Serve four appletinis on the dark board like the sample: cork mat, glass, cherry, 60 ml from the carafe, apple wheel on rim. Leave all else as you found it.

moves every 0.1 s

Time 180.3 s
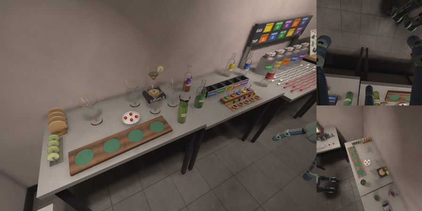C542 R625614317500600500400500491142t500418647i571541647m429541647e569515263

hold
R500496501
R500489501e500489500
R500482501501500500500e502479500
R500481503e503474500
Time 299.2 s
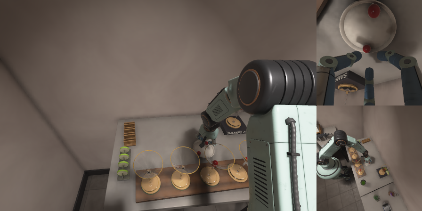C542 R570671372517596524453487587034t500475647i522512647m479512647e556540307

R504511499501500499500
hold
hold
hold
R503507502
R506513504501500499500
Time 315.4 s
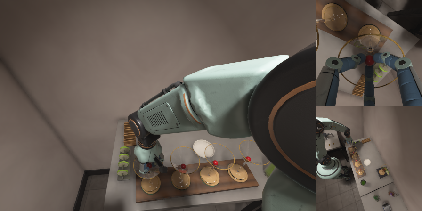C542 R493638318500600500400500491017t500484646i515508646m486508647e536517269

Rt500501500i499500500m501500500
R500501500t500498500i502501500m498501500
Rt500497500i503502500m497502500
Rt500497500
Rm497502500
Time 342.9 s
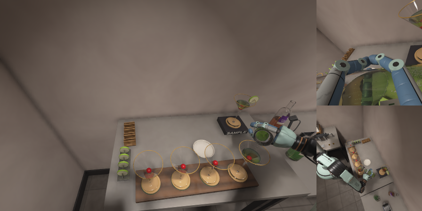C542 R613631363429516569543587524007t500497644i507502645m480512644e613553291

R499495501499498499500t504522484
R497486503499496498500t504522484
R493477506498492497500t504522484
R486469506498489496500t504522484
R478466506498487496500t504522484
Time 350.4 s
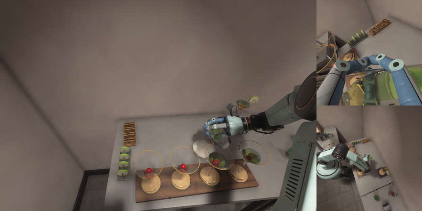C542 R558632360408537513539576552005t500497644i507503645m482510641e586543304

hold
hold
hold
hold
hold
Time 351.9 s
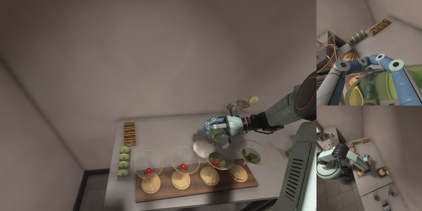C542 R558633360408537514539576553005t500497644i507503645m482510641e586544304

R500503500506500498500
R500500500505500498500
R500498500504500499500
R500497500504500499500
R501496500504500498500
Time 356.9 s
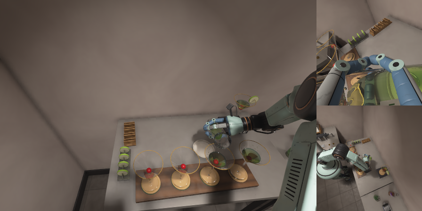C542 R558633359408537513538577551005t500497644i507503645m482510641e586544304

hold
hold
hold
R499498500
R492495500
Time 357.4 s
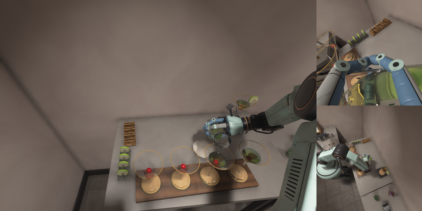C542 R557633360408537513538577551005t500497644i507503645m482510641e586544304

R484491500
R473488500
R464488500
R459490499
R458495496501500499500
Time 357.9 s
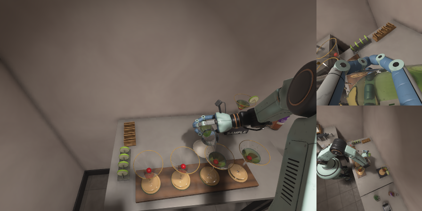C542 R542628359408537513538577551005t500497644i507503645m482510641e577538302

R459503492
R461509490
R469512492501500499500
R478511495503500499500
R488508498506500498500
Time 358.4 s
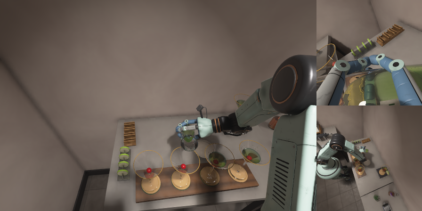C542 R524632355408537514539576553005t500497644i507503645m482510641e568536302

R497504500509500498500
R501499500510500498500
R501496499509500497500
R500494500508500497500
R500494500507500498500
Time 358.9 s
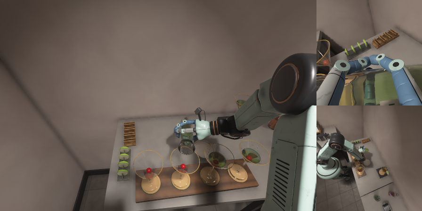C542 R523632356410538520541565564005t500497644i507503645m482510641e567534301

R500495499505500499500
R500495499505500499500
R500495500504500499500
R500496500504500499500
R501496499504500499500
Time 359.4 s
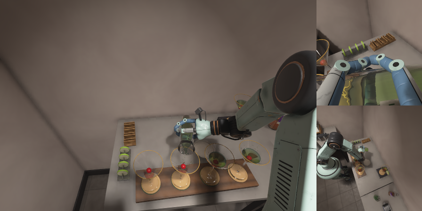C542 R523630356410536523542559569005t500497644i507503645m482510641e567533299

R501496499504500498500
R500496499503500498500
R500497499503500499500
R500498500
hold
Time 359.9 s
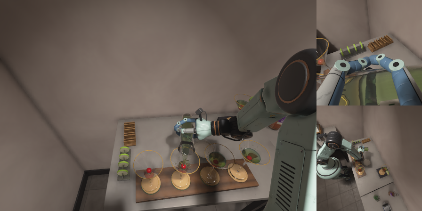C542 R523629355410536525542554573005t500497644i507503645m482510641e567532298

hold
hold
hold
hold
hold
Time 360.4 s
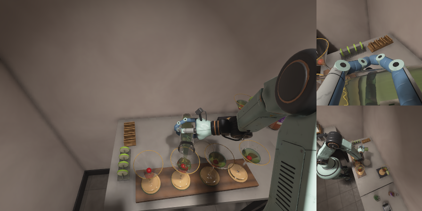C542 R523629355410536525542554573005t500497644i507503645m482510641e567532298

hold
hold
hold
hold
hold
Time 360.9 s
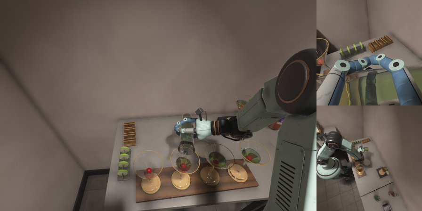C542 R523629355410536525542554573005t500497644i507503645m482510641e567532298

hold
hold
hold
hold
hold
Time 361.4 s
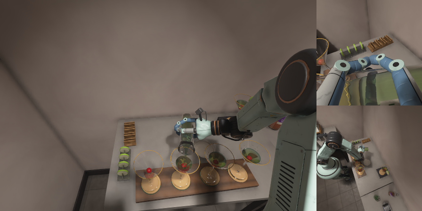C542 R523629355410536525542554573005t500497644i507503645m482510641e567532298

hold
hold
hold
R500500500497500500500
R501502501493500500500
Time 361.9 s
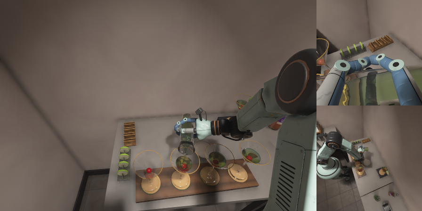C542 R523629356410536525542556572005t500497644i507503645m482510641e567532298

R501503501492500501500
R500503501492500501500
R500503500492500501500
R500502500492500501500
R500502500492500501500
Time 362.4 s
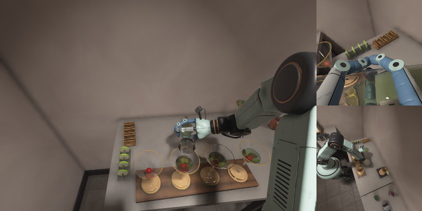C542 R523631356409537519540567562005t500497644i507503645m482510641e567534300

R500502500493500501500
R501501500496500500500
hold
R500499499
hold
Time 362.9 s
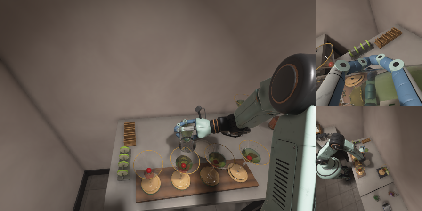C542 R523631356409537516540572557005t500497644i507503645m482510641e567535301

hold
hold
hold
hold
hold
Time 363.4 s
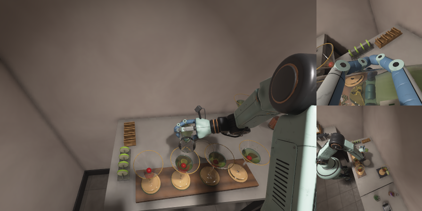C542 R523631356409537516540572557005t500497644i507503645m482510641e567535301

hold
hold
hold
hold
hold
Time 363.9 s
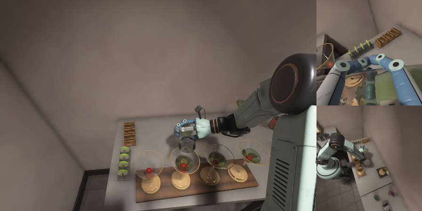C542 R523631356409537516540572557005t500497644i507503645m482510641e567535301

hold
hold
hold
hold
R492496500
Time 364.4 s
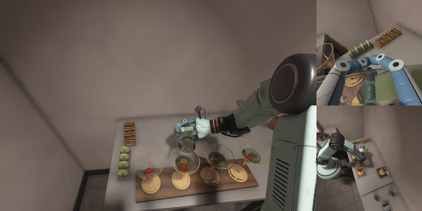C542 R523631356409537516540572557005t500497644i507503645m482510641e567535301

R483492499
R473489498
R466489497
R460493495
R459498493
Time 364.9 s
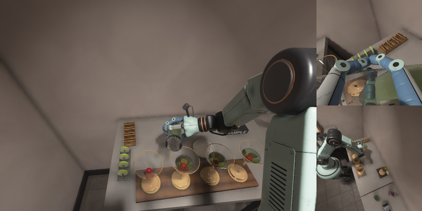C542 R507627354409538516540572557005t500497644i507503645m482510641e559531298

R459503494
R460507494
R466509495502500499500
R474509496503500499500
R486506498506500499500
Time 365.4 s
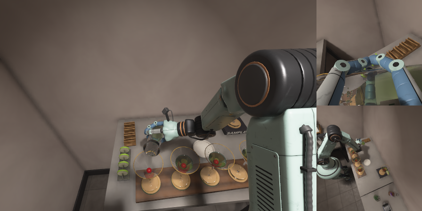C542 R488631351409537517540570559005t500497644i507503645m482510641e549532299

R496502499509500498500
R501498500509500498500
R501495499509500498500
R500494499507500498500
R500494499506500498500
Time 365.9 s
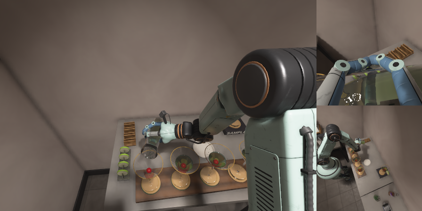C542 R487630351410537523541559569005t500497644i507503645m482510641e548531297

R500495499505500498500
R500495499505500499500
R500495499504500499500
R500495499504500499500
R500496499504500499500
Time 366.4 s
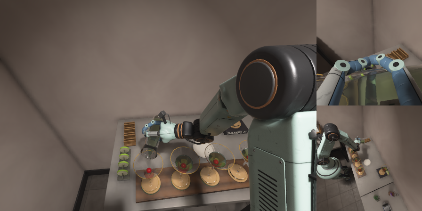C542 R487628351410536526542553574005t500497644i507503645m482510641e548529295

R500497499503500499500
R500497499503500499500
R500496499503500499500
hold
hold
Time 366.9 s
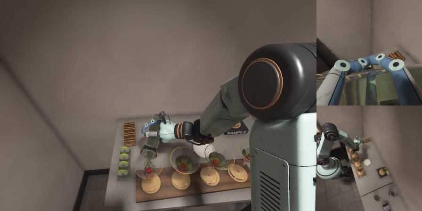C542 R486627350410535528543549576005t500497644i507503645m482510641e548528294

R501500500500500499500
hold
hold
R500499500
hold
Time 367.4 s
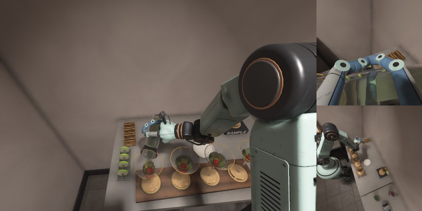C542 R487627350411535528543548576005t500497644i507503645m482510641e548528294

hold
hold
hold
hold
hold
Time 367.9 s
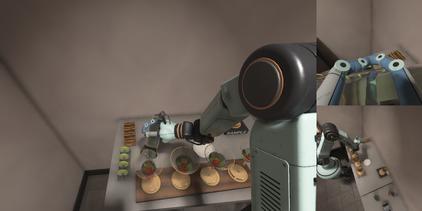C542 R487627350411535528543548576005t500497644i507503645m482510641e548528294

hold
hold
hold
hold
hold
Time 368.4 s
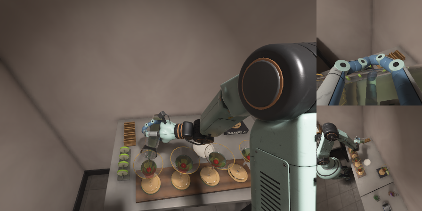C542 R487627350411535528543548576005t500497644i507503645m482510641e548528294

hold
hold
hold
hold
hold
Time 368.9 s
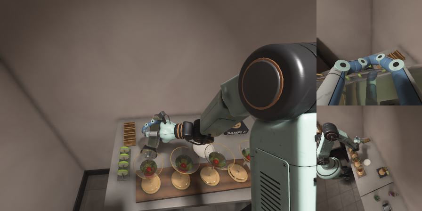C542 R487627350411535528543548576005t500497644i507503645m482510641e548528294

hold
R501501501496500500500
R501504502491500501500
R501505502490500502500
R500505501490500502500
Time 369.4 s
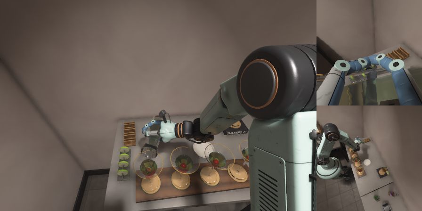C542 R487628351410536524542557571005t500497644i507503645m482510641e548529296

R500504500490500501500
R500503500490500501500
R500504500490500501500
R500505500490500501500
R501503500494500501500
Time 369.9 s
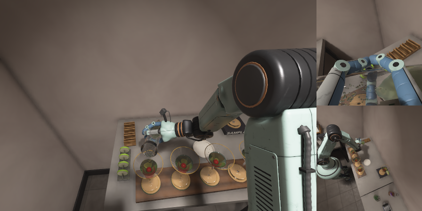C542 R487631351409538517540570559005t500497644i507503645m482510641e548532299

R501500500
hold
hold
hold
hold
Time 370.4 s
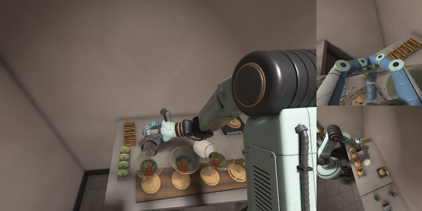C542 R487631351409537516539572558005t500497644i507503645m482510641e548532299

hold
hold
hold
hold
hold
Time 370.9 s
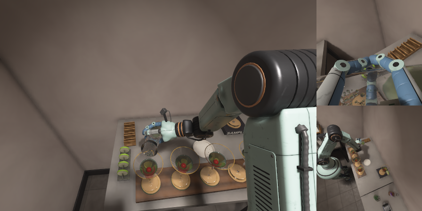C542 R487631351409537516539572558005t500497644i507503645m482510641e548532299

hold
hold
hold
hold
hold
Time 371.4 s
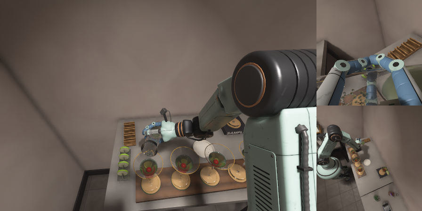C542 R487631351409537516539572558005t500497644i507503645m482510641e548532299

hold
R507494501500501500500
R515487503499502500500
R525480504498502501500
R532476505497503502500
